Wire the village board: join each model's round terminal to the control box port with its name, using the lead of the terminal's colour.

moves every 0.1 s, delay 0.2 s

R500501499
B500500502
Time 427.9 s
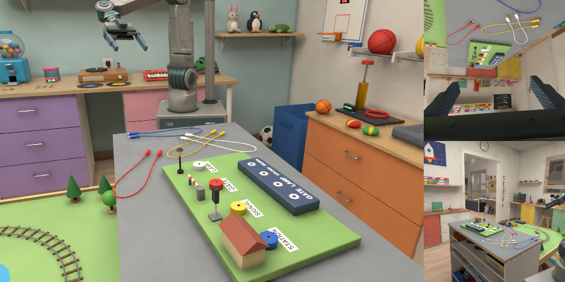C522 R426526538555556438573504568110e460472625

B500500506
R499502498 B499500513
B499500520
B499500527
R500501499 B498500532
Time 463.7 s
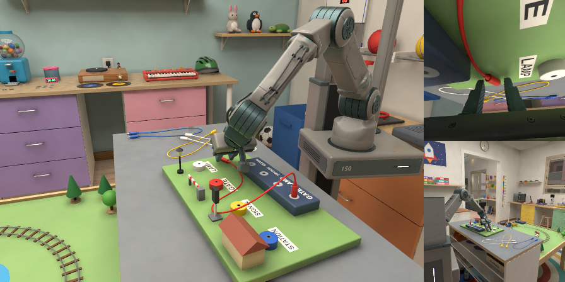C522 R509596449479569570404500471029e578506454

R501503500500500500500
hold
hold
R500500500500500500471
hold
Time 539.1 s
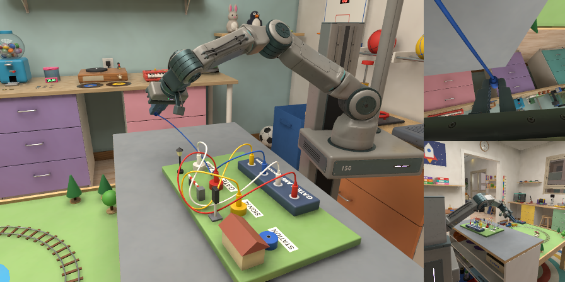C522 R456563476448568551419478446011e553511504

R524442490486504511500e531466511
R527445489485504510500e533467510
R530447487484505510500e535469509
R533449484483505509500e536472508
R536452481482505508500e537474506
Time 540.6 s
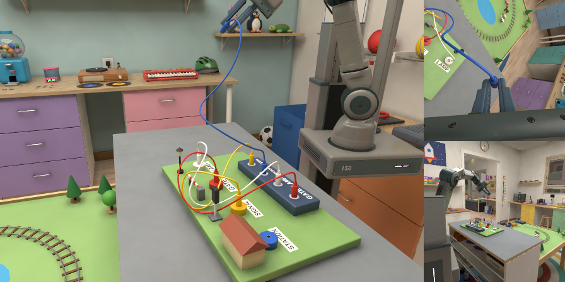C522 R511507432430571499431432526011e600476506

R518522442480505496500e482507482
R515526442480506495500e479510480
R514530443481506495500e477512478
R512534446482505495500e477514477
R510537447483505494500e477516475
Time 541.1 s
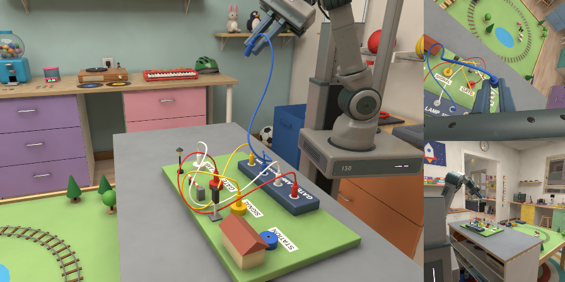C522 R521520401434572481432452555011e590481495

R508541450484505493500e478518474
R507544453485505492500e479519474
R506548458486504492500e480520476
R504552462487504493500e480521476
R503556468489504493500e481521478
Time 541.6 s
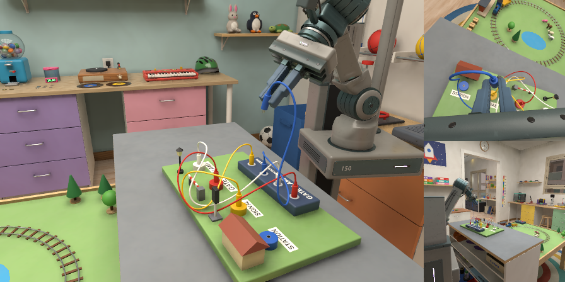C522 R526542375441573466433479571011e579490481

R502558473490503493500e483522479
R501558479492503495500e485522481
R501558485495502496500e486522482
R501551491497501498500e489518485
R500540495e492515489
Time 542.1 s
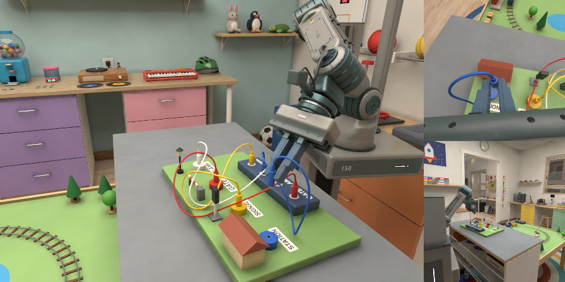C522 R527573361447574458436498577011e570502469

R500527498
R500517500
R500507501
hold
hold
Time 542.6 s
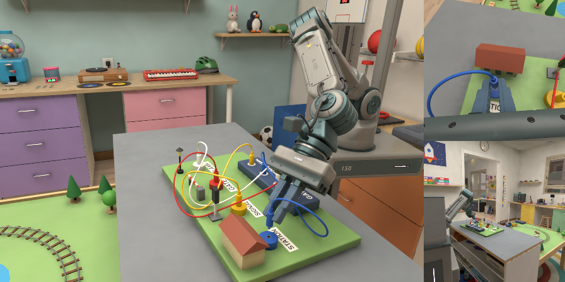C522 R528587360447573457436499577011e568507465

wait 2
R500501500500500499500
R500503500
R499504499499500499500
R500504499499500499500
R500504500500500499500
R500504500
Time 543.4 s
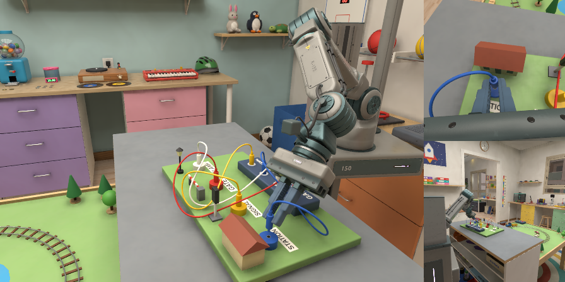C522 R527588360448574457436500577011e567508465

R500504500
R500504500
R500505500
R500506500
R500506500
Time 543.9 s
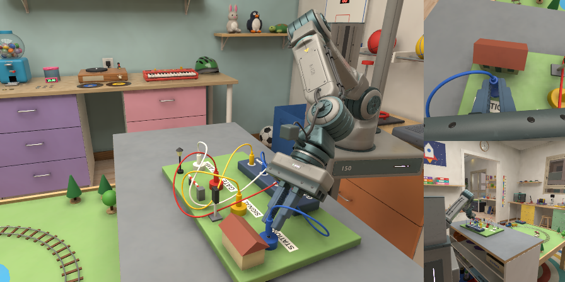C522 R527590360449574457436501577011e566509464

R500508500
R500509500
R500510500
R500512500
R500513500
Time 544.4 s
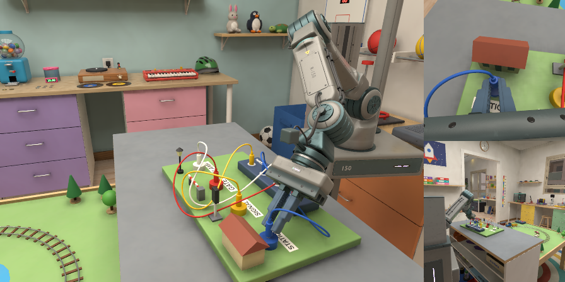C522 R527592360448573456436501577011e566509464

R500513500
R500515500
R499501499500500499500
R499502499501500498500
hold
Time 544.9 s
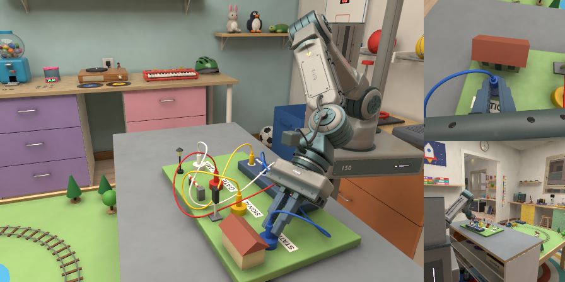C522 R528593360447572456436501577011e567509463

hold
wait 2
R500500500501500499500
R500499500
hold
hold
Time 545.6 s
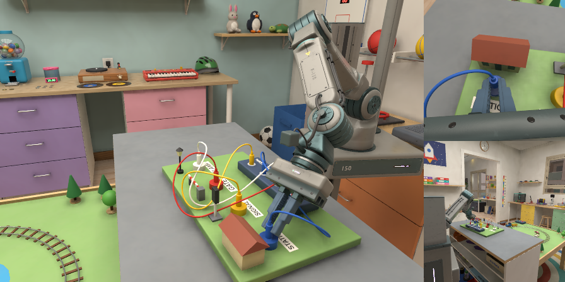C522 R527593360448574457436500577011e567509463

R500499500500500500514
hold
hold
hold
R502497501
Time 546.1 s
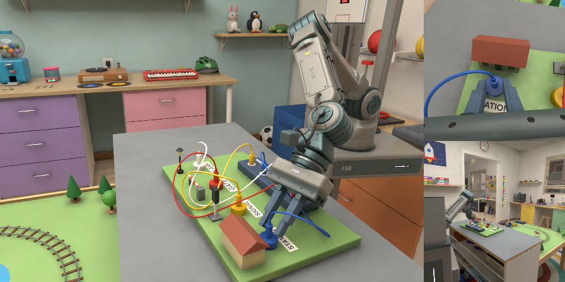C522 R527593360448574457436500577025e567509463

R505491504
R509479508
R514466512
R518456514e515473522
R519450515e517472525
R519448516500500499517e520472525
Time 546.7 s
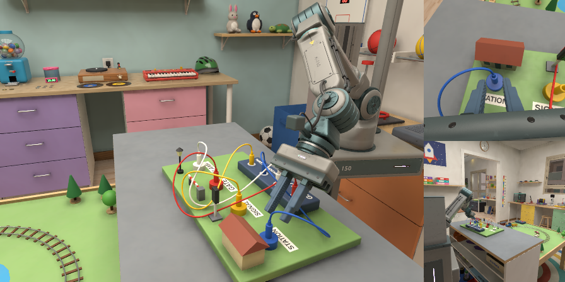C522 R532582364448574457436501577025e572500470

R519446516e523474525
R518448515500500500537e522478523
R515454513
R512464509
R507476506500500500503
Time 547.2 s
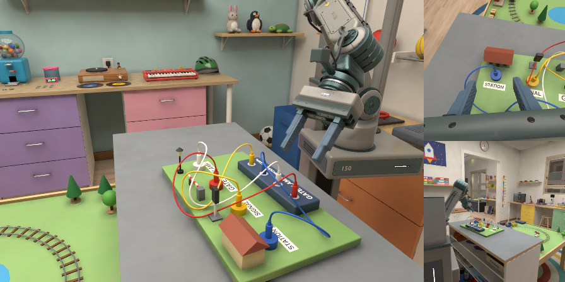C522 R542554372449574457436501577067e583487483

R503488503
R501496501
hold
hold
hold
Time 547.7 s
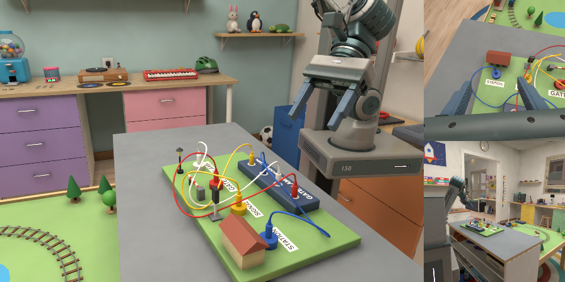C522 R545545374449574457436501577070e587484485

hold
R500500500
hold
hold
hold
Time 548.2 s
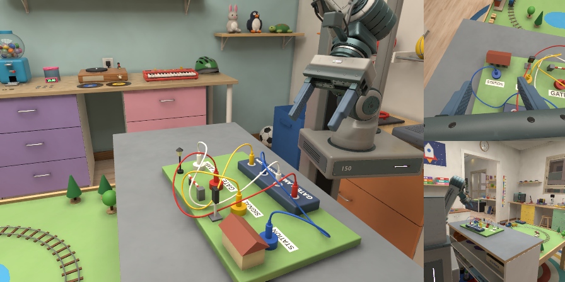C522 R545545374448574457436501577070e587484485

hold
hold
hold
hold
hold
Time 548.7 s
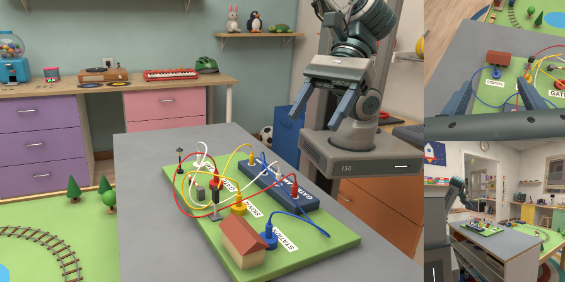C522 R545545374448574457436501577070e587484485

done
